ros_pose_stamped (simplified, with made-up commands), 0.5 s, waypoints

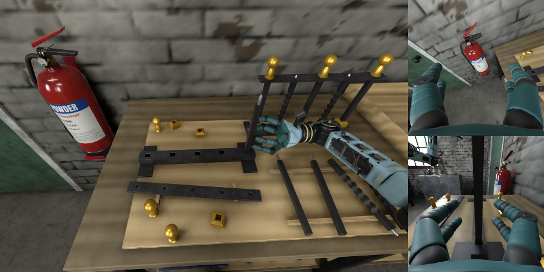R 523 -180 137, 0 100 0, 100 0 0, 59, tips 19 -37 131, 19 38 131, -19 39 131, -19 -35 131. L 395 459 461, 86 6 -51, -14 -93 -35, 112, tips 19 66 131, 19 -66 131, -19 -66 131, -19 66 131. Base. Head -3 46. Camera 133 -3 548, 69 -3 -72, -4 -100 0
right_pose: {position: {x: 0.5232, y: -0.1801, z: 0.1368}, orientation: {x: -0.500, y: -0.502, z: -0.499, w: 0.499}}
right_gripper: {position: 0.0590}
right_thumb: {thumb_x: 0.0186, thumb_y: -0.0369, thumb_z: 0.1307}
right_index: {index_x: 0.0186, index_y: 0.0383, index_z: 0.1310}
right_middle: {middle_x: -0.0186, middle_y: 0.0390, middle_z: 0.1311}
right_ring: {ring_x: -0.0186, ring_y: -0.0351, ring_z: 0.1310}
left_pose: {position: {x: 0.3955, y: 0.4585, z: 0.4610}, orientation: {x: -0.856, y: 0.151, z: -0.479, w: 0.120}}
left_gripper: {position: 0.1117}
left_thumb: {thumb_x: 0.0186, thumb_y: 0.0661, thumb_z: 0.1310}
left_index: {index_x: 0.0186, index_y: -0.0662, index_z: 0.1310}
left_middle: {middle_x: -0.0186, middle_y: -0.0662, middle_z: 0.1310}
left_ring: {ring_x: -0.0186, ring_y: 0.0662, ring_z: 0.1310}
base: {forward: 0.0000, left: 0.0000, turn_left: 0.000}
head: {pan: -0.044, tilt: 0.807}

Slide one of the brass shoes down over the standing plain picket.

right_pose: {position: {x: 0.5216, y: -0.2251, z: 0.1642}, orientation: {x: -0.373, y: -0.662, z: -0.568, w: 0.317}}
right_gripper: {position: 0.0587}
right_thumb: {thumb_x: 0.0185, thumb_y: -0.0380, thumb_z: 0.1306}
right_index: {index_x: 0.0186, index_y: 0.0376, index_z: 0.1310}
right_middle: {middle_x: -0.0186, middle_y: 0.0377, middle_z: 0.1311}
right_ring: {ring_x: -0.0186, ring_y: -0.0369, ring_z: 0.1308}
left_pose: {position: {x: 0.3952, y: 0.4581, z: 0.4613}, orientation: {x: -0.856, y: 0.151, z: -0.480, w: 0.121}}
base: {forward: 0.0001, left: 0.0000, turn_left: 0.000}
